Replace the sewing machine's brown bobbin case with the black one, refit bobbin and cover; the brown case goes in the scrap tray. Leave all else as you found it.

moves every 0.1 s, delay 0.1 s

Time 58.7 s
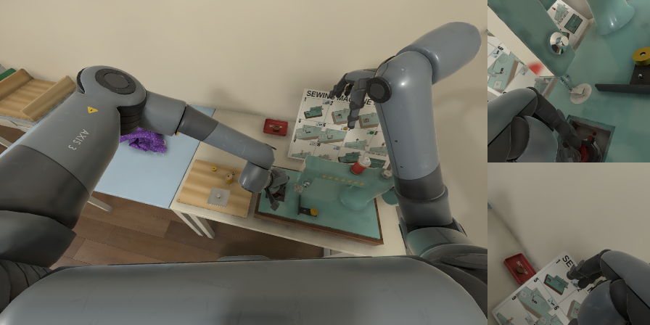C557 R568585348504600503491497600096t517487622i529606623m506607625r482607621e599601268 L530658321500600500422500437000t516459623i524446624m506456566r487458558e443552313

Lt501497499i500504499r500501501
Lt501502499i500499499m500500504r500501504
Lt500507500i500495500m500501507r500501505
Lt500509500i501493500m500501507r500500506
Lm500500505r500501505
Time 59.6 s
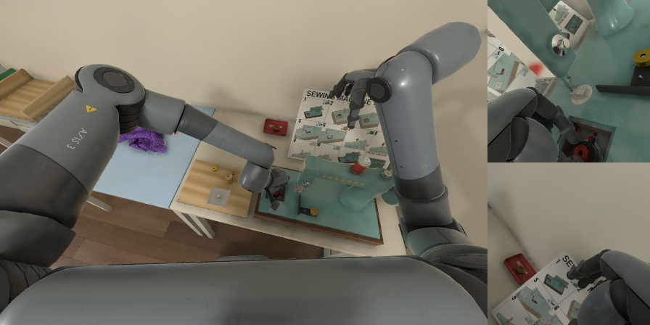C557 R568585348504600503491497600096t517487622i529606623m506607625r482607621e599601268 L530655321500600500423500437010t517472623i525435625m506456575r487460567e443550313

L494481498500488500500
L490486497500484500500e492496500
L487494496500483500500e493503499
L486501496500484500500
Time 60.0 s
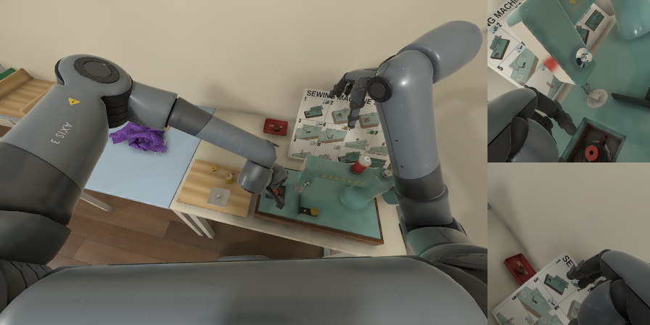C557 R568585348504600503491497600096t517487622i529606623m506607625r482607621e599601269 L526649320501600500438500422024t517482623i526425625m506456575r487460567e439548313

L490506496500488500500
L494507497500492500500
hold
hold
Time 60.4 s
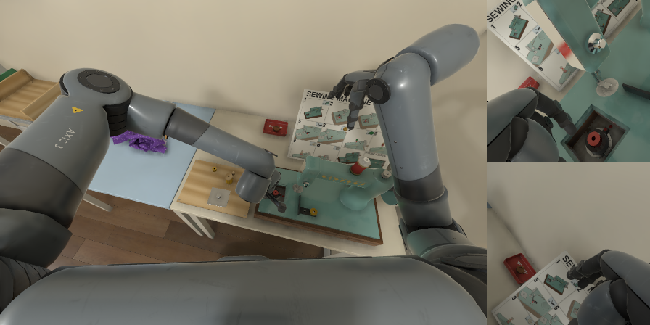C557 R568585348504600503491497600096t517487622i529606623m506607625r482607621e599602268 L523652319501600500449500414025t517482623i526425625m506456575r487460567e437553313

hold
Lt500501501i500499501
Lt500507502i501491502
Lt500518501i502481501
Lt500525499i502475499
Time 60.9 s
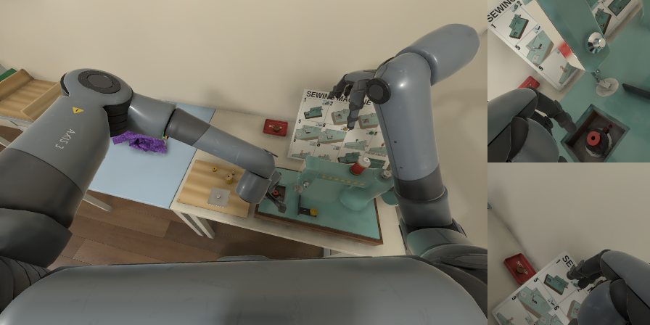C557 R568585348504600503491497600096t517487622i529606623m506607625r482607621e599602268 L523652319501600500449500414038t516490625i527415627m506456575r487460567e438552313

Lt501523497i502480497
hold
hold
hold
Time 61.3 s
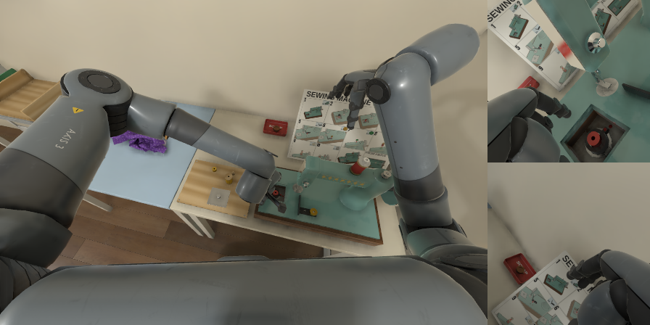C557 R568585348504600503491497600096t517487622i529606623m506607625r482607621e599602268 L523652319501600500449500414070t517512622i529395624m506456575r487460567e437552313

hold
L499496500t500495501i500505501
L496491500500499501500t500489502i499511501
L491488499500497501500t499488501i499511500
L485488499500496500500t499488498i499512496
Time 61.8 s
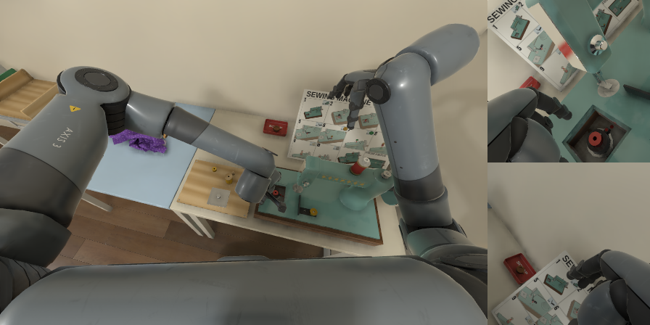C557 R568585348504600503491497600096t517487622i529606623m506607625r482607621e599602268 L522649319500600500449500414058t517505624i528404625m506456575r487460567e436550313

L477490498500496500500t500489492i499512489
L470492498500494500500t500487486i499513485
L467495497500493500500t500489487i499511489
L466498497500493500500t500489492i499511495
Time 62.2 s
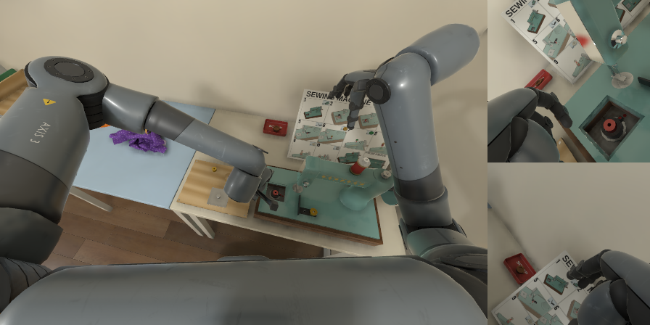C557 R568585348504600503491497600096t517487622i529606623m506607625r482607621e599602268 L511645318500600500457500410033t517488613i527421612m506456575r487460567e426546311

L467502496500492500500t500490497i499510499
L468506497500492500500t500491499i499506500
L470511497500492501500t500497499i499504499
L473515498500493501500
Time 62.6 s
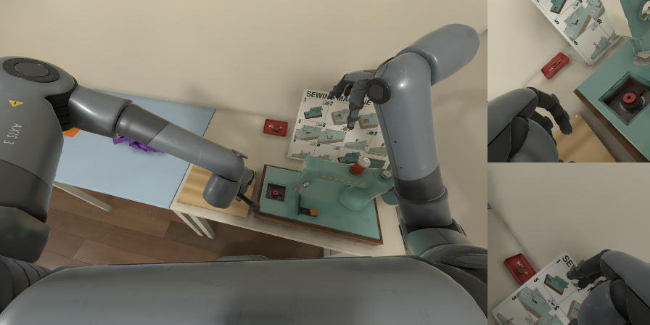C557 R568585348504600503491497600096t517487622i529606623m506607625r482607621e599602268 L497647317501600500467500406016t517477608i526432609m506456575r487460567e416546307

L478522498500493500500t500500499i500501500
L484526498500493500500t500498500
L489527498500494500500t500499500
L494525499500495500500t501499500i500503499m500500499r500500499
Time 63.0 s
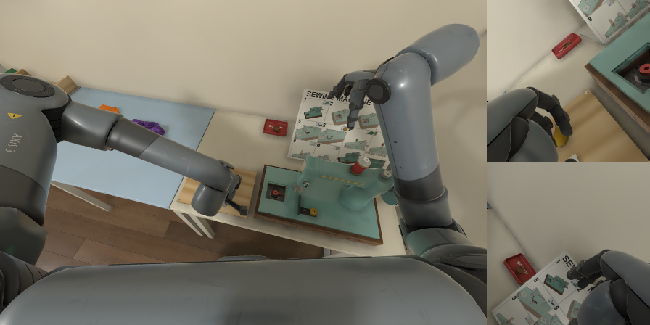C557 R568585348504600503491497600096t517487622i529606623m506607625r482607621e599602268 L488657316500600500477500403014t517476607i526433609m506456575r487460567e413554306

L497522500500496500500t500499500i500501500m500499500r500499500
L499519500m500499500r500500501
L499514500500499500500i500499500m500500501r500500501
L500509500i500499500
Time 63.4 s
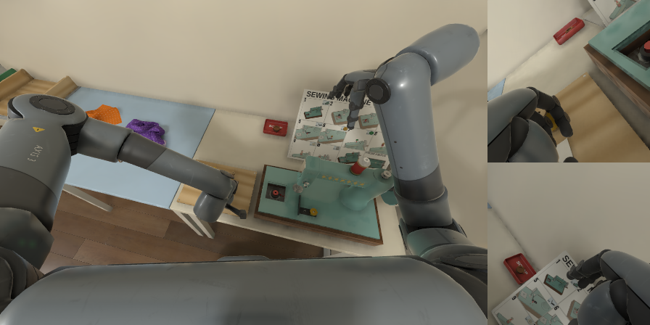C557 R568585348504600503491497600096t517487622i529606623m506607625r482607621e599602268 L487666316501600500482500402013t517475608i526434609m506456575r487460567e415561305

L500504499
hold
hold
L494493502
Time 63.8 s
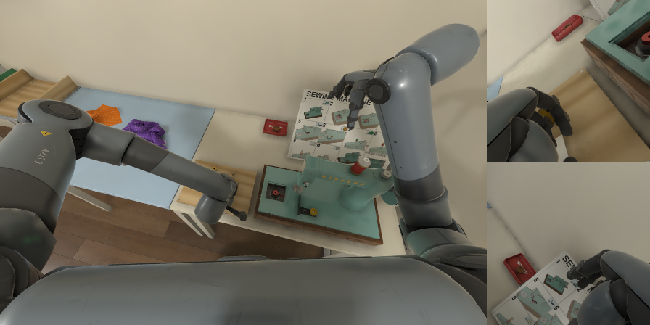C557 R568585348504600503491497600096t517487622i529606623m506607625r482607621e599602268 L487667315501600500482500402013t517474608i526434609m506456575r487460567e415561305

L488486504
L479484506500501500500
L473488508
L474498508
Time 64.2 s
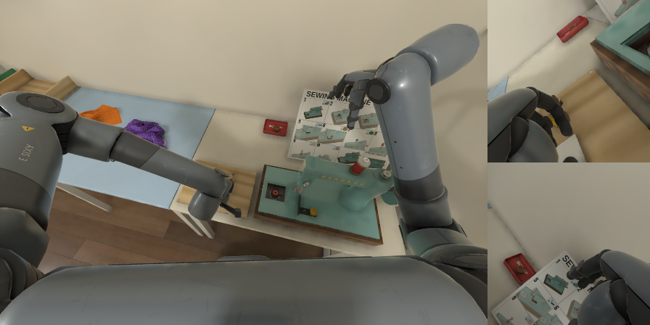C557 R568585348504600503491497600096t517487622i529606623m506607625r482607621e599602268 L480662318501600500481500402013t517474608i526434609m506456575r487460567e407553303

L480509506500501501500
L490515503500501500500e505501503
L498515500e538484522
L500508501e541479522
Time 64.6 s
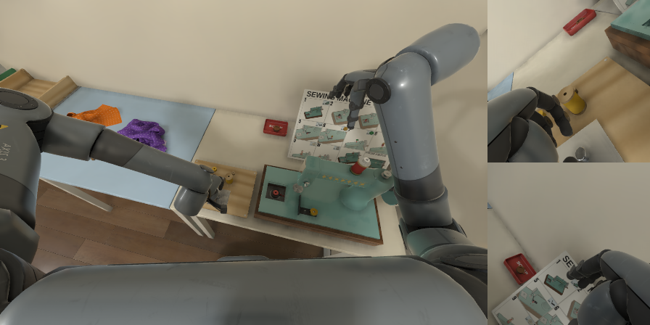C557 R568584348504600503491497600096t517487622i529606623m506607625r482607621e599601269 L473665319501600500481500402013t517474608i526434609m506456575r487460567e412549305

L499501503500500501500
hold
L499500499
L501502498e509499504
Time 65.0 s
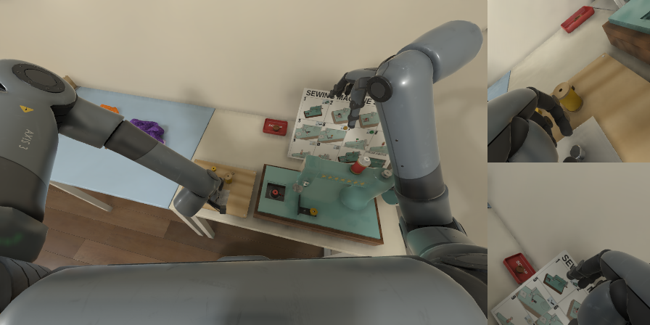C557 R568584348504600503491497600096t517487622i529606623m506607625r482607621e598601269 L472666320500600500480500402013t517474608i526434609m506456575r487460567e416546308

L505507495499500499500e549485516
L502509498499500500500e587475519
L498508502e592479510
L497507502500499502500e571489500
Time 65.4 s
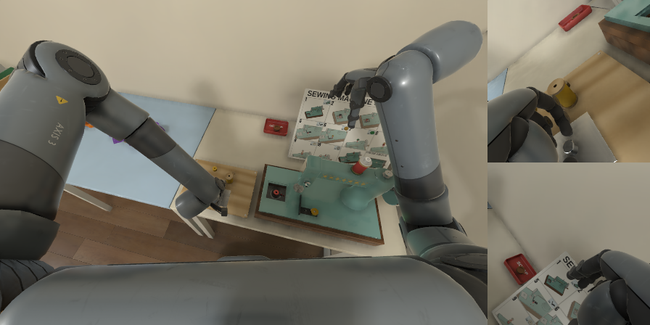C557 R568584348505600503491497600096t517487622i529606623m506607625r482607621e599601269 L473669319501600500480500402013t517474608i526434609m506456575r487460567e445539313

L498506500e548497496
L498505499t500495500i499505500e530501496
L498504499e517502497
L500502500i499505500e509502498
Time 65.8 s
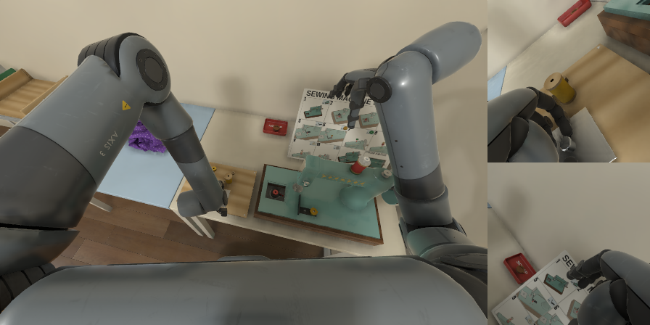C557 R568585348504600503491497600096t517487622i529606623m506607625r482607621e599602269 L473672320500600500481500402009t517472608i525436609m506456575r487460567e460539312

Li500505500
Lt500499500
Lt500498500i500499500
Lt500498500
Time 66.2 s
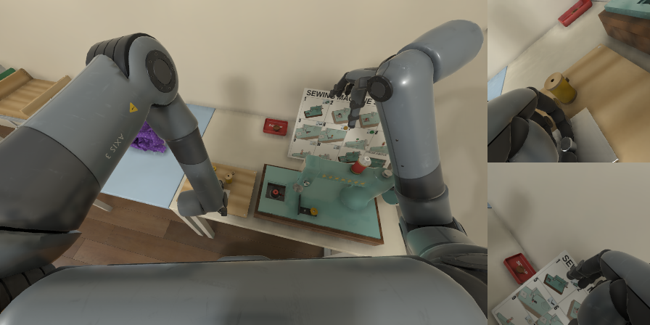C557 R568584348504600503491497600096t517487622i529606623m506607625r482607621e598601269 L472671320500600500481500402004t517469607i525441609m506456575r487460567e461538311

Lt500497500
L500500499t500497501i500499501
L500498499t500496501e491497502
L500494500t500500499i500501500m500500499r500500499e487496502
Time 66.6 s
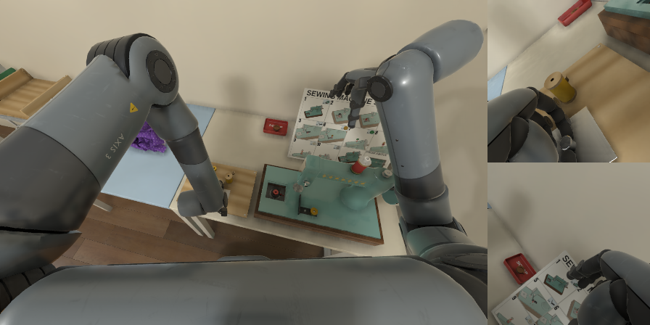C557 R568584348504600503491497600096t517487622i529606623m506607625r482607621e599601269 L472671320500600500481500402002t517466608i525438609m506456575r487460567e459538312

L500489500t501498498i500505498m500500497r500500498e482491502
L500488500t501496497i500507496r500500497e484491501
Lm500500497r500500497
Lt501494498i500506498m500500497r500500497
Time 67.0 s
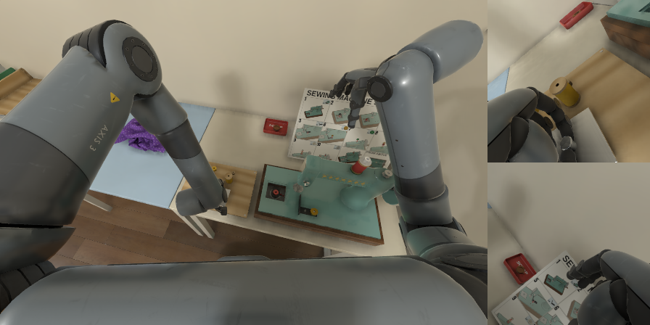C557 R568584348504600503491497600096t517487622i529606623m506607625r482607621e599601269 L472667320500600500481500402001t517466607i525440608m506456573r487460565e454535312

Lm500500497r500500497
Lm500500497r500500497
L504495500m500500497r500500497
L510488500
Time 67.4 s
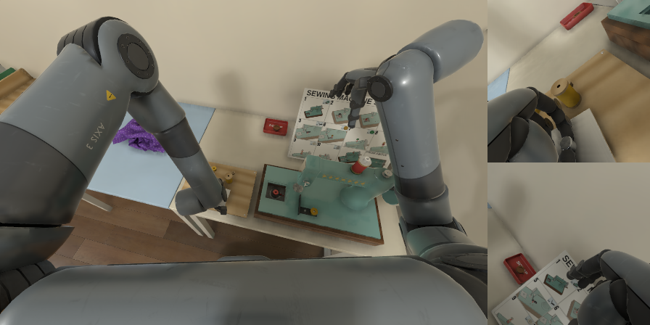C557 R568584348504600503491497600096t517487622i529606623m506607625r482607621e599601269 L473667320500600500481500402001t517466607i525441609m506456569r487460561e454534312

L520480500m500500497r500499497
L531473500500499500500
L540470500m500500497r500499498e515474491
L546470500500499500500e510478492
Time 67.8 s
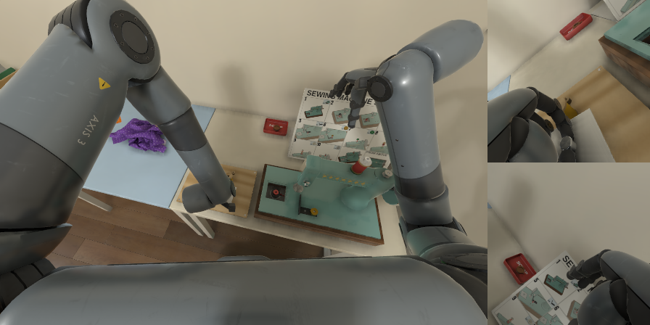C557 R568584348504600503491497600096t517487622i529606623m506607625r482607621e599601269 L483657320500600500482500402001t517466607i525441609m506456566r487459558e460525309

L550476500500499500500e506488495
L552483501500499500500m500499499r500499499e507500498
L554491501500499499500e504514503
L556497501500499499500e499529508
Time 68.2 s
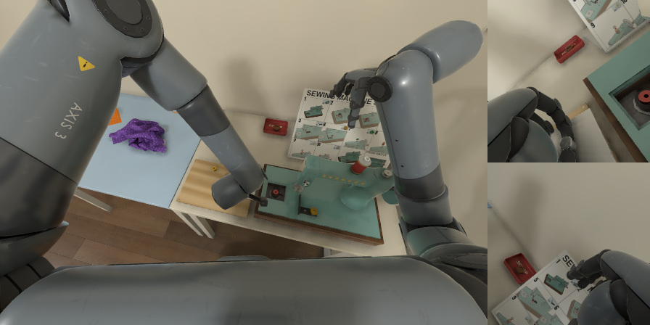C557 R568584348504600503491497600096t517487622i529606623m506607625r482607621e599601269 L505648320500600500484500401001t517466607i525441609m506455564r487458557e463524308

L552505501500499500500e499540509
L543511501500499500500e509538504
L531516500500499499500
L517517500
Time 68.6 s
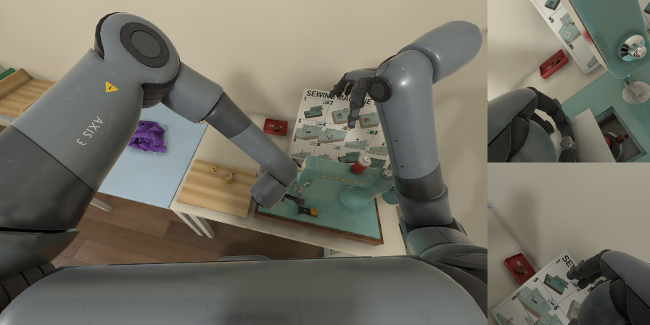C557 R568584348504600503491497600096t517487622i529606623m506607625r482607621e599601269 L526652320499600500485500401001t517466607i525441609m506455563r486457556e466539310

L505513500
L500506500
hold
hold
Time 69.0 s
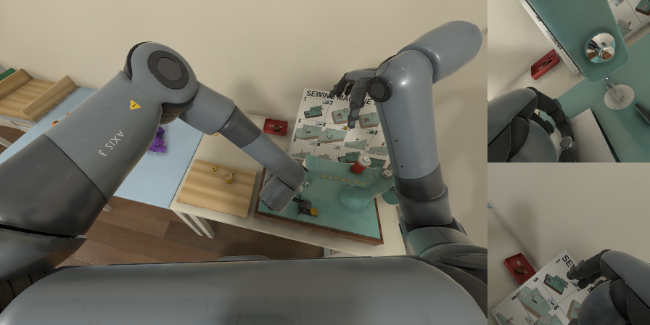C557 R568584348504600503491497600096t517487622i529606623m506607625r482607621e599601269 L529656320500600500486500401001t517466607i525441609m506455563r486457556e468542310

hold
L499502499499499500500
L498505498498498499500
L498506499
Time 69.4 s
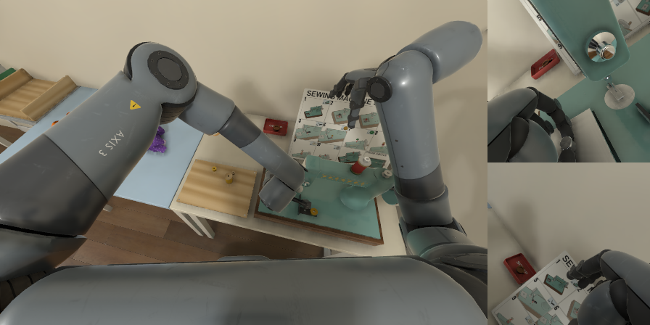C557 R568584348504600503491497600096t517487622i529606623m506607625r482607621e598601269 L528657320500600499486499401001t517466607i525441609m506455563r486457556e467543310

L500504500
L503502501
L504501503
L503502502502500498500
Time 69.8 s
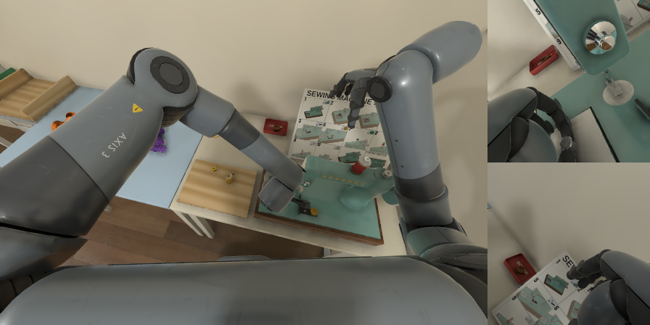C557 R568584348504600503491497600096t517487622i529606623m506607625r482607621e599601269 L529658320501600498487498401001t517466607i525441609m506455563r486457556e468544310

L500503500503500495500t501496499i500504498
L500502500502500496500t501498499i500501499
L500500500t501500500i500499500
Lt500501500i500498500
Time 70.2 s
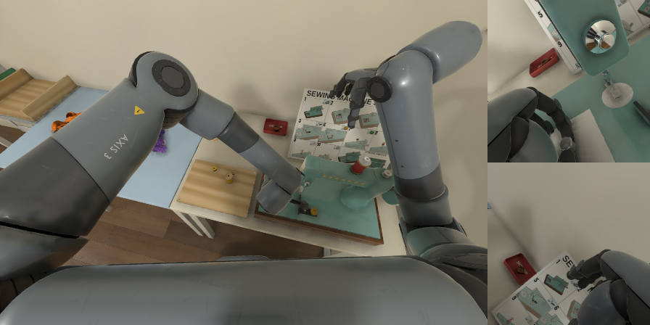C557 R568584348504600503491497600096t517487622i529606623m506607625r482607621e599601269 L530659320506600501487502401002t517466607i525441609m506455563r486457556e468545310

Lt500502500i500498500
Lt500503500i500498500
Lt500506501i500495500m500500502r500501502
Lt500506500m500501505r500501505
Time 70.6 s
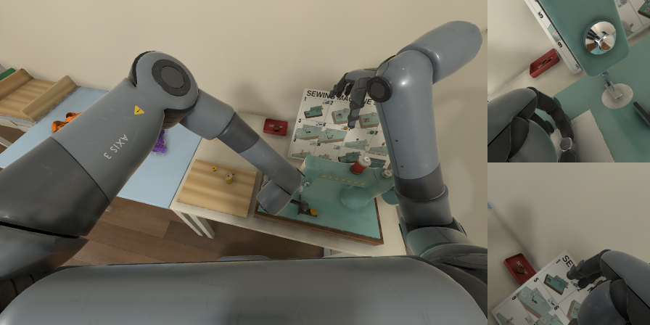C557 R568584348504600503491497600096t517487622i529606623m506607625r482607621e599601269 L529659320506600501487502401006t517469607i525438609m506455563r486457556e467545310

L500498500t500502500i500498500m500502507r500501505
L500491500t501506500i501495500m500501507r500501506
L499483499t501510500i501489500m500500506r500501505
L495473496t500511501i501489500r500501504
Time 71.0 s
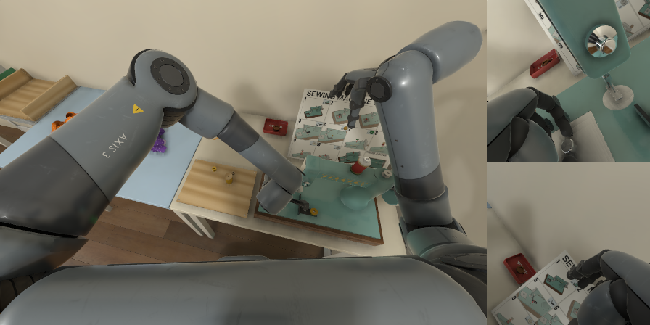C557 R568584348504600503491497600096t517487622i529606623m506607625r482607621e599601269 L529656320506600501487502401014t517476608i526432609m506457572r487459563e466542310

L491466492t500507500
L483465487m500500501r500500501
L477468481r500500501
L476476480
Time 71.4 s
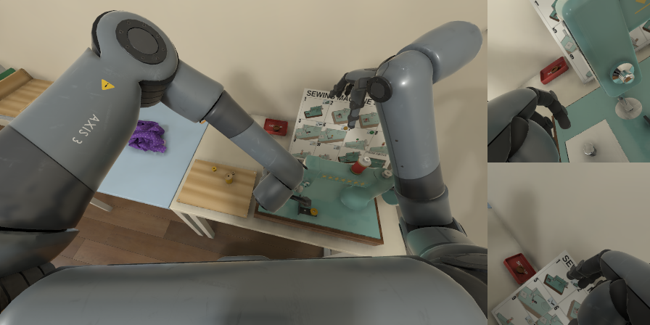C557 R568584348504600503491497600096t517487622i529606623m506607625r482607621e599601269 L524643316506600501487502401028t517484608i527423609m506456574r487460566e460529310

L479483482500500500500
L485489486
L490493491
L495498496
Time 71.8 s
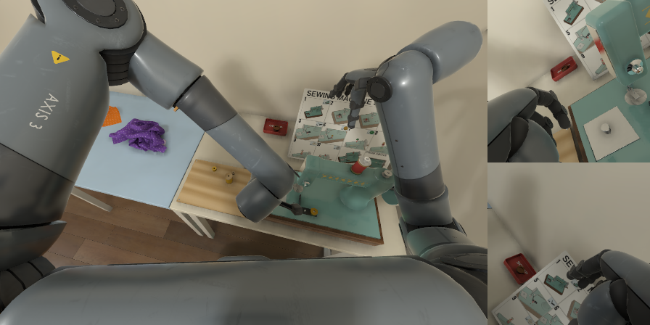C557 R568584348504600503491497600096t517487622i529606623m506607625r482607621e599601269 L516636309506600501487502401028t517485608i527423609m506456575r487460567e456523310

L498500499
hold
hold
hold
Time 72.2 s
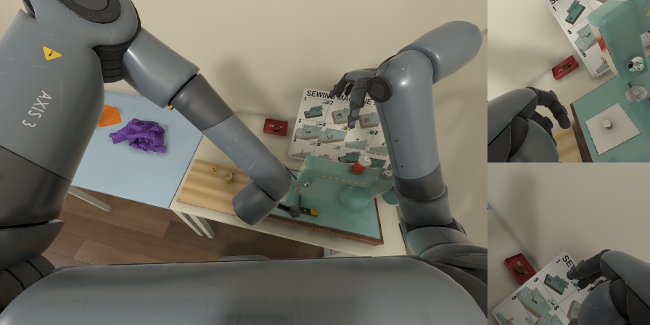C557 R568584348504600503491497600096t517487622i529606623m506607625r482607621e599601269 L515635308506600501487502401028t517485608i527423609m506456575r487460567e455523309

hold
hold
hold
hold
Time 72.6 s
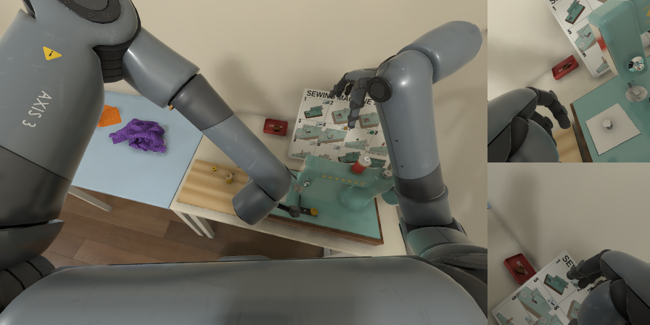C557 R568584348504600503491497600096t517487622i529606623m506607625r482607621e599601269 L515635308506600501487502401028t517485608i527423609m506456575r487460567e455523310

hold
hold
hold
hold
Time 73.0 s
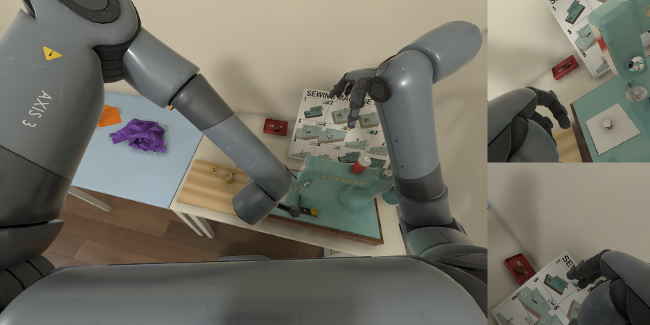C557 R568584348504600503491497600096t517487622i529606623m506607625r482607621e599601269 L515635308506600501487502401028t517485608i527423609m506456575r487460567e455523310

done
